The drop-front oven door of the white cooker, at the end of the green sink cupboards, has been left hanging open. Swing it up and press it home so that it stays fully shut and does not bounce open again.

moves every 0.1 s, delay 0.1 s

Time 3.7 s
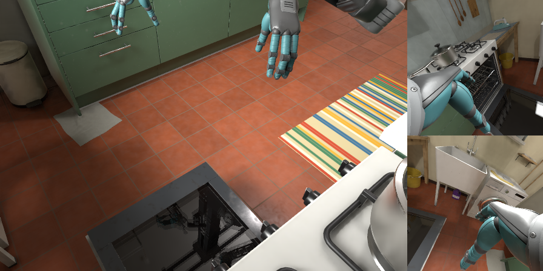C547 R453611467507599490409503459096t515488623i521606624m504606625r487607622e422588553 L539595397482598490487507599096t515512623i521394624m504394625r487393622e623591453

hold
B501500502
B503500508
B507500517
B510500526
B514499534
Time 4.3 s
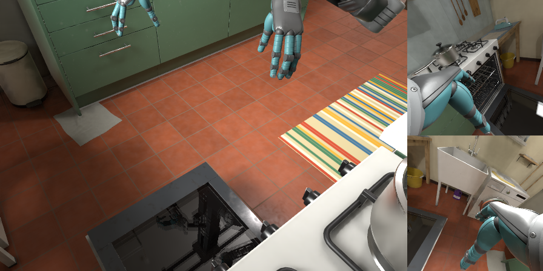C547 R455611464508599491410503457096t515488623i521606624m504606625r487607622e420588546 L543595396483598490484507598096t515512623i521394624m504394625r487393622e625591455

B517499541
B521498549
B525497556
B528496563
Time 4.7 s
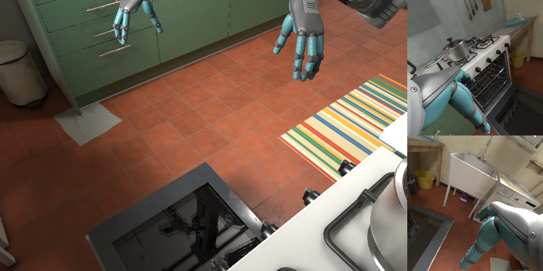C547 R460611451509599492416503446096t515488623i521606624m504606625r487607622e414588527 L556595395484598488472507596096t515512623i521394624m504394625r487393622e630591464

B530494569
B533492574
B535489578
B537487581
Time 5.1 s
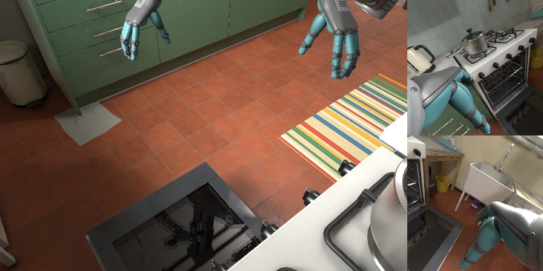C547 R470611432510599494429503430096t515488623i521606624m504606625r487607622e409588496 L574595396486598485453507588096t515512623i521394624m504394625r487393622e633591480

B537484584
B537481586
B537479587
B536477587
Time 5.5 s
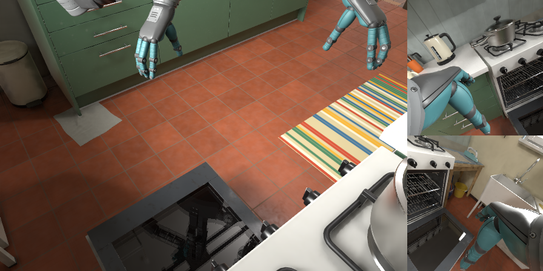C547 R482611414511599496448503415096t515488623i521606624m504606625r487607622e408588462 L593595405491598482433507574096t515512623i521394624m504394625r487393622e629591500

B533474587
B531473585
B528473583
B525472579
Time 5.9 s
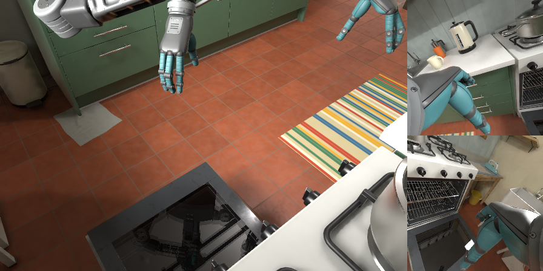C547 R496611403512599499470503405096t515488623i521606624m504606625r487607622e412588432 L606595421495598480417507556096t515512623i521394624m504394625r487393622e617591523

B521473575
B519474570
B515476565
B512478559
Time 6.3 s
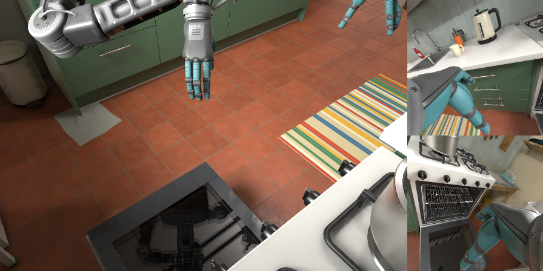C547 R509611399512599502491503400096t515488623i521606624m504606625r487607622e420588411 L612595440499598480407507537096t515512623i521394624m504394625r487393622e602591542

B510481552
B508483544
B506486536
B504489528
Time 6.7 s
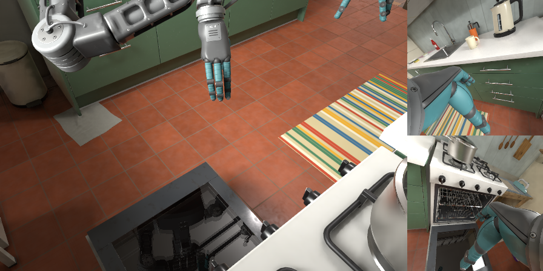C547 R517611399511599503505503400096t515488623i521606624m504606625r487607622e427588399 L613595454503598480403507523096t515512623i521394624m504394625r487393622e590591553

B502493520
B501496511
hold
hold
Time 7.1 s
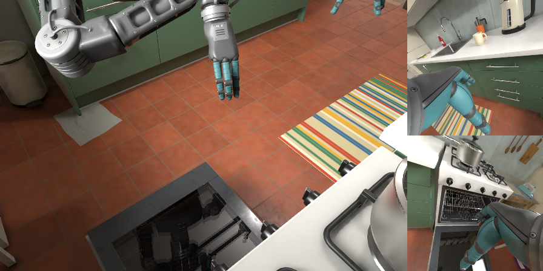C547 R520611401511599504510503401096t515488623i521606624m504606625r487607622e429588397 L613595460504598480402507518096t515512623i521394624m504394625r487393622e586591557

hold
hold
hold
R500502500 L500502500
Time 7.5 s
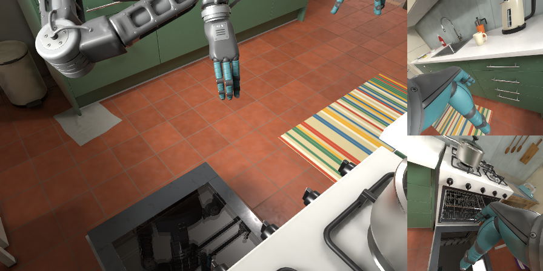C547 R520611401511599504510503401096t515488623i521606624m504606625r487607622e429588397 L613595460504598480402507518096t515512623i521394624m504394625r487393622e586591557

R500506500e500506500 L500506500e500507500
R500512500e500512500 L500512500e500513500
R500517500e500518500 L500517500e501518499
R500521500e500521500 L500521500e500520500
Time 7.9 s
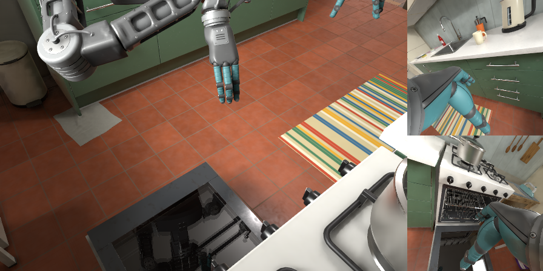C547 R520615400511599504510503401096t515488623i521606624m504606625r487607622e429593397 L613600460503598480402507518096t515512623i521394624m504394625r487393622e586596557

R500525500e499524500 L500525500e499523501
R500528500e499525501 L500527500e498524502
R500525500e499524501 L500525500e498523501
R500522500e500521500 L500522500e499521501
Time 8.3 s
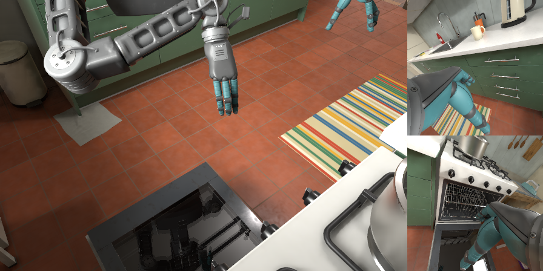C547 R520626401511599504510503401096t515488623i521606624m504606625r487607622e428603397 L613610460503598480402507518096t515512623i521394624m504394625r487393622e585605557

R500519500e500520500 L500520500e500521500
R500521500e500521500 L500521500e500521500
R500520500e500521500 L500520500e500521500
R500520500e500520500 L500519500e501520500
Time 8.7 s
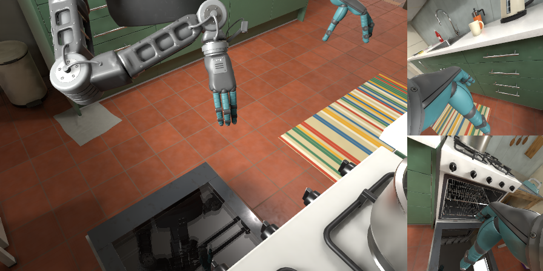C547 R520634401511599504510503401096t515488623i521606624m504606625r487607622e428611397 L613619460504598480402507518096t515512623i521394624m504394625r487393622e585614557

R500521500e500520500 L500521500e500521500
R500521500e500521500 L500521500e500521500
R500520500e500521500 L500520500e500521500
R500519500e500520500 L500519500e501520500
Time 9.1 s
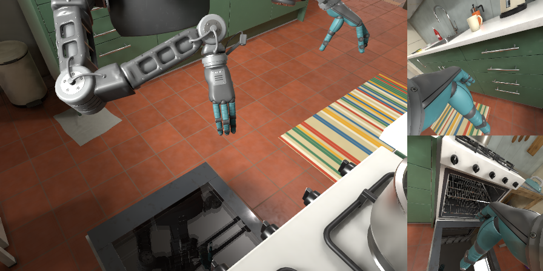C547 R520643401511599504510503401096t515488623i521606624m504606625r487607622e428620397 L613627460504598480402507518096t515512623i521394624m504394625r487393622e585622557

R500521500e500520500 L500521500e500521500
R500522500e500521500 L500522500e500521501
R500522500e500522500 L500522500e500522500
R500521500e500522500 L500521500e500522500
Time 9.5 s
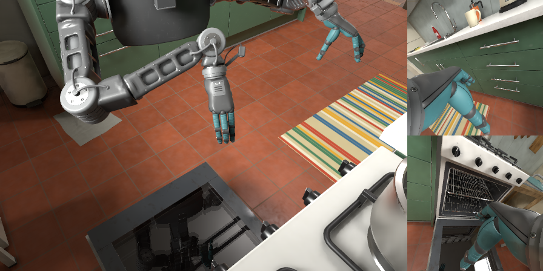C547 R520652400511599504510503401096t515488623i521606624m504606625r487607622e428628397 L613636460504598480402507518096t515512623i521394624m504394625r487393622e585631558

R500520500e500521500 L500521500e500521500
R500521500e500521500 L500521500e500521500
R500521500e500521500 L500521500e500521500
R500521500e500521500 L500520500e500521500
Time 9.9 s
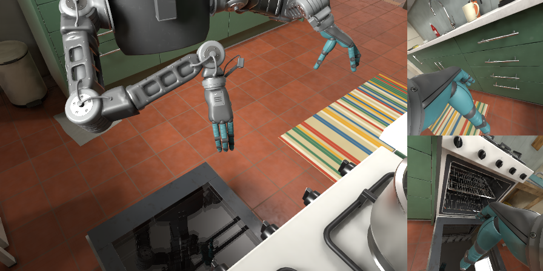C547 R520660401511599504510503401096t515488623i521606624m504606625r487607622e428637397 L613645460504598480402507518096t515512623i521394624m504394625r487393622e585640557

R500520500e500520500 L500520500e500520500
R500519500e501519500 L500519500e501520500
R500515500e502518499 L500516500e503519498
R500510500e502514499 L500511500e503515498
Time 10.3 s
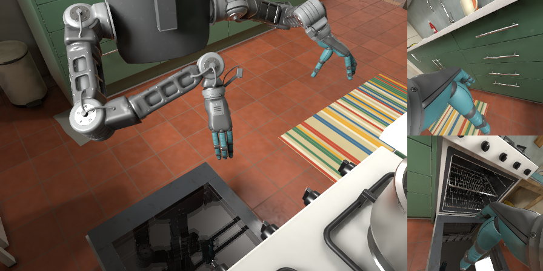C547 R520668400511599504510503401096t515488623i521606624m504606625r487607622e428645397 L613653460503598480402507518096t515512623i521394624m504394625r487393622e586648557

R500505500 Le502508499
hold
hold
R500501500
hold
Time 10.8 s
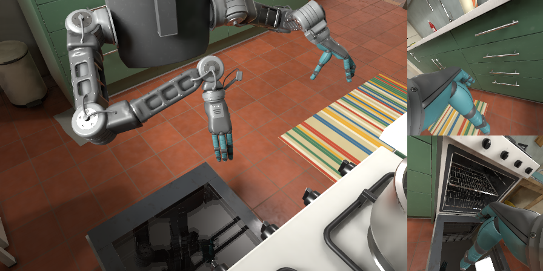C547 R520669400511599504510503401096t515488623i521606624m504606625r487607622e429647397 L613654460504598480402507518096t515512623i521394624m504394625r487393622e586650557

hold
Rt509505502i500504498m500501500
Rt540529500i501512494m500511498r500505499
Rt558560485i504528483m500526493r498515494
Rt546583464i505535474m500534486r497523488
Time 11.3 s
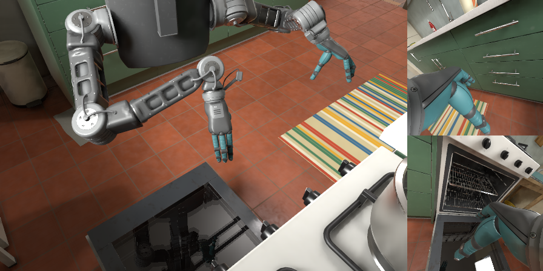C547 R520669400511599504510503401087t556516623i522617619m504620623r487613620e429647397 L613654460504598480402507518096t515512623i521394624m504394625r487393622e586650557

Rt504585453i505528477m501527485r496525484
Rt481558466i502513487m501516488
Rt484526483i501505494m500509492r498513488
Rt490508496i500497502m500503497
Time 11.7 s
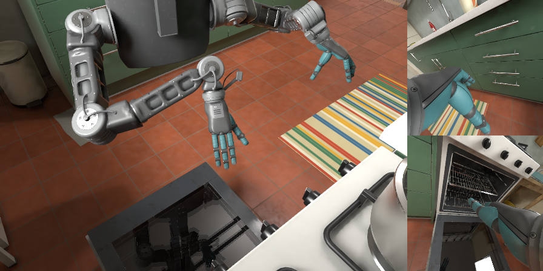C547 R520669400511599504510503401029t562601576i526641600m505649606r483639603e429647397 L613654460504598480402507518096t515512623i521394624m504394625r487393622e586650557

Rt498501500i499479512m500488507r500499501
Rt502497503i497456511m500462514r502476514
Rt505495504i497451502m500450509r503451513
Rt503496503i498466493m500454497r503448502
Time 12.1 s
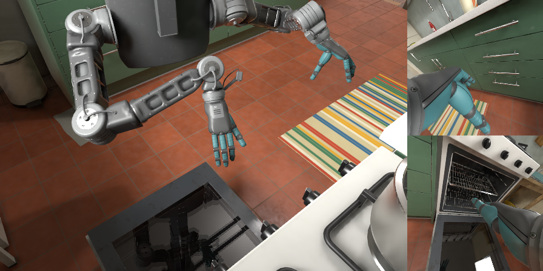C547 R520669400511599504510503401000t562599578i523597613m504612619r485615614e429647397 L613654460504598480402507518096t515512623i521394624m504394625r487393622e586650557

Rt502497502m500474494r502464492
Ri500494496
Ri500498497m500496497
hold
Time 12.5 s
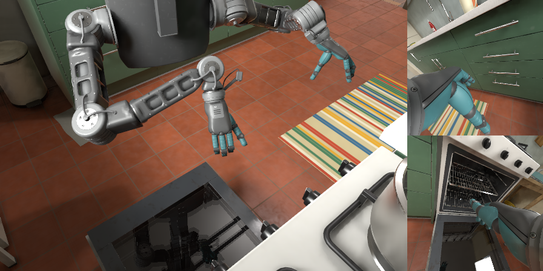C547 R520669400511599504510503401000t564596580i523581605m505585612r487579606e429647397 L613654460504598480402507518096t515512623i521394624m504394625r487393622e586650557

R495505503500496500500
R487512506501490500500
R476523511502482501500
R467531515503476502500
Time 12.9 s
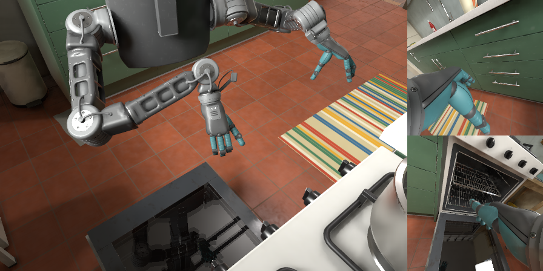C547 R515674403510599507524504403000t564596580i523581605m505584611r487579606e421650396 L613654460504598480402507518096t515512623i521394624m504394625r487393622e586650557

R460539518503472502500
R456544521503469502500e430507508
R454547523503468503500e430502512
R454547523501469503500e435498516
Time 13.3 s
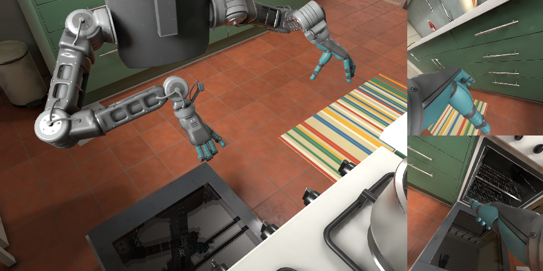C547 R498691412503599513561509422000t564596580i523581605m505584611r487579606e394653399 L613654460503598480402507518096t515512623i521394624m504394625r487393622e586650557

R454548522500469503500e441495519
R455548522498469504500e447493520
R455549521496469504500e455491520
R456550521494468504500
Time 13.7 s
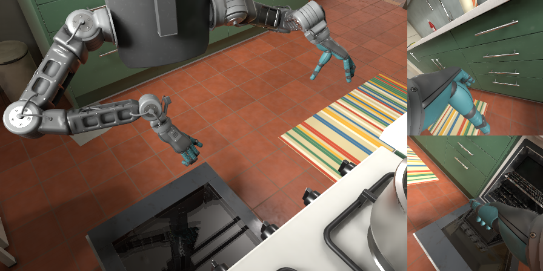C547 R478711421492599509589511455000t564596580i523581605m505584611r487579606e372650407 L613654460503598480402507518096t515512623i521394624m504394625r487393622e586650557

R456551521492467505500
R457552521490467506500
R459551519487466506500
R461550518485466506500
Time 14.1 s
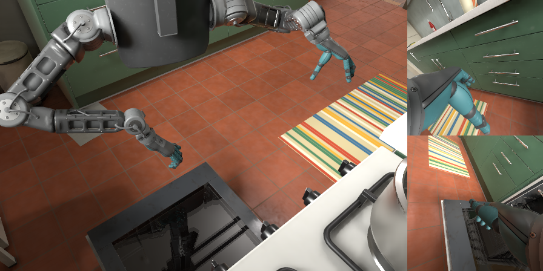C547 R460732429485598489599515499000t564596580i523581605m505584611r487579606e361649414 L613654460503598480402507518096t515512623i521394624m504394625r487393622e586650557

R464548516484467506500
R468547514482468506500e499507505
R472545512481468506500
R475543510479469506500
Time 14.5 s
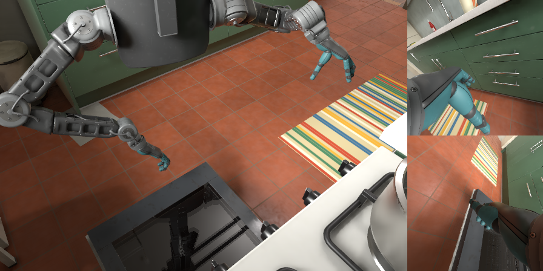C547 R447751434490590459588528539000t564596580i523581605m505584611r487579606e360652417 L613654460503598480402507518096t515512623i521394624m504394625r487393622e586650557

R478541508478471507500
R481539507477472507500
R484538505476472507500
R486537503475473507500
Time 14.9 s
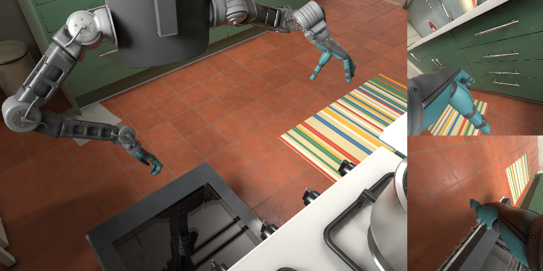C547 R439767435505572430563552558000t564596580i523581605m505584611r487579606e363660421 L613654460504598480402507518096t515512623i521394624m504394625r487393622e586650557

R489535500474474508500e520526508
R492534499473475508500e521528511
R496532497472476508500e518530519
R496531496471478509500
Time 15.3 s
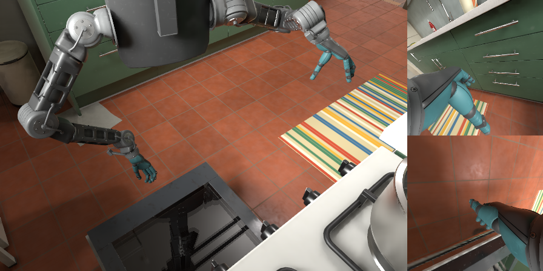C547 R437780434527542414535579550000t564596580i523581605m505584611r487579606e371672426 L613654460504598480402507518096t515512623i521394624m504394625r487393622e586650557

R498530494471479509500
R501529492470480509500
R504525490471482509500e526529530
R505522491473485509500e526526533
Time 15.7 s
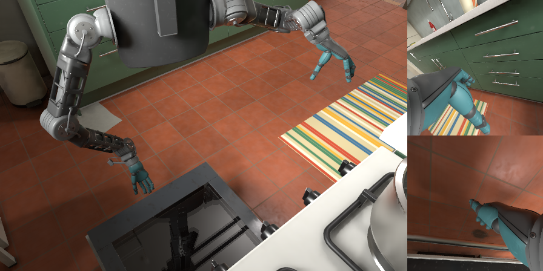C547 R438790431550510414514597519000t564596580i523581605m505584611r487579606e382684437 L613654460504598480402507518096t515512623i521394624m504394625r487393622e586650557

R503518492478489508500
R504514493484492505500
R502508495490496503500
R501503497
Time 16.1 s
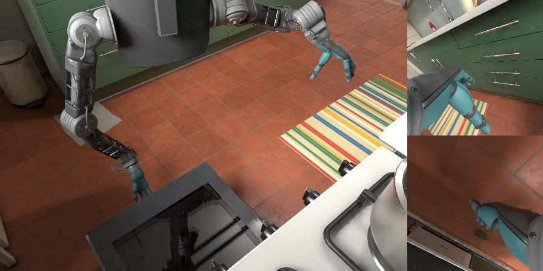C547 R440796429560493420505600495000t564596580i523581605m505584611r487579606e392691446 L613654460504598480402507518096t515512623i521394624m504394625r487393622e586650557

R499500499500500501500
hold
R499500500
hold
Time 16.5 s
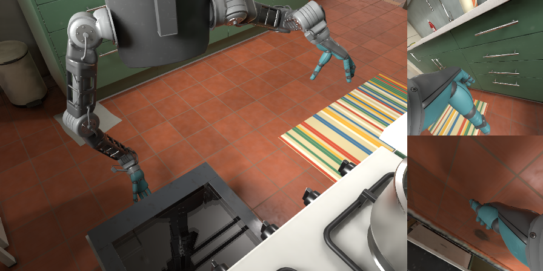C547 R439796429560493421504600495000t564596580i523581605m505584611r487579606e391691446 L613654460503598480402507518096t515512623i521394624m504394625r487393622e586650557

R506500493
R513499484
R521499472
R527498463
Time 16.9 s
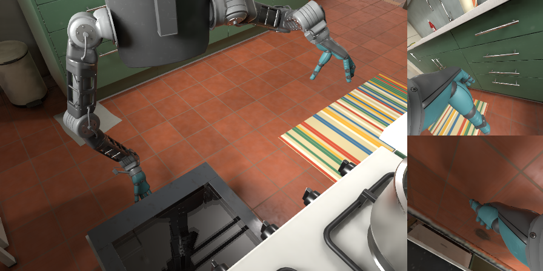C547 R444796423560493421504600495000t564596580i523581605m505584611r487579606e393691444 L613654460504598480402507518096t515512623i521394624m504394625r487393622e586650557

R529498460
R527497463
R521493473
R513488484500500500500
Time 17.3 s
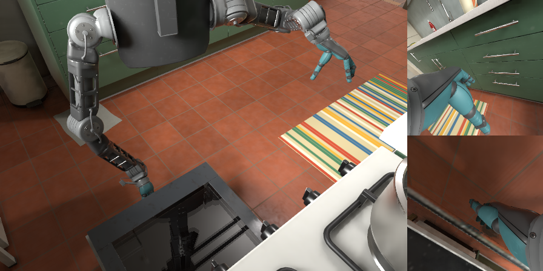C547 R455794408560493421504600494000t564596580i523581605m505584611r487579606e398689438 L613654460504598480402507518096t515512623i521394624m504394625r487393622e586650557

R504484493e492491483
R500482498
R499484499
R500489500
